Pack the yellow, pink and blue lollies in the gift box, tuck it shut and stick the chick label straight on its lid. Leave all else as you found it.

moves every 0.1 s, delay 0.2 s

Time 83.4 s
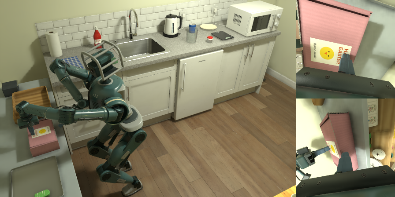C536 R353780556427558464552581526000e350700616 L316778538499600500410499456000e388718512

R490504495 L514503506
R494501498 L518503508
L519503509
L520503510
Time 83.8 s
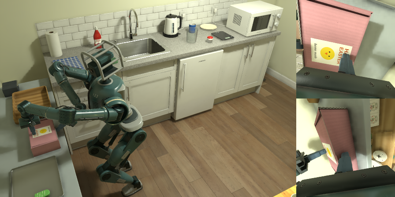C536 R348785554428559464552581526000e348703615 L320778540498600500410498456000e390717509

L521503510
R499500499 L521503510
L521503510
L520503510
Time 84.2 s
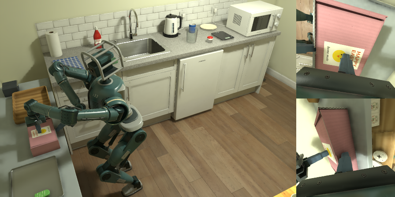C536 R348785554428559464552581526000e348703615 L327778544498600499410498456000e394714506

L520503509e507493497
L518502508
L515502506
L509502504
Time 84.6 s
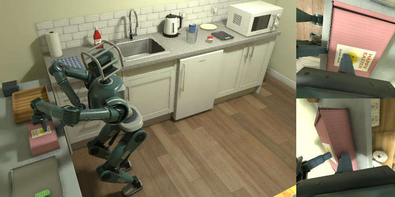C536 R348786554428559464552581526000e348703615 L334779547498600500410498456000e397712505

hold
hold
hold
R505494503 L501492501
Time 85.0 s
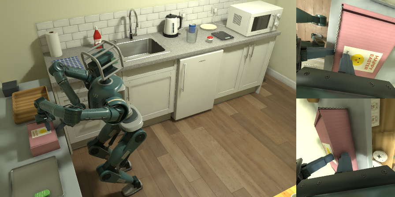C536 R348786554428559464552581526000e348703614 L338779548498600500410498456000e399711504

R511488507501500498500 L501482500500500499510
R510480510503500493500 L503471495500500500507
R505474512506500488510 L507467488500500500520
R498471515508500484507 L515470476
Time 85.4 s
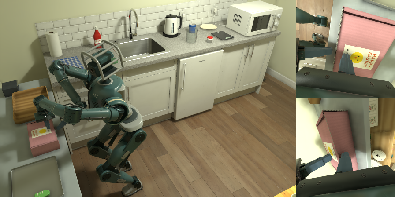C536 R351780556430562465556578528000e348700619 L339772548499600500410499456000e400709504

R493472519508500484519 L522476465500500500536
R485475526507500486500 L526480459e537497476
R478479533506500488526 L527482457500500499540e538499478
R473482537505500489500 L527483457500500499536e537503480
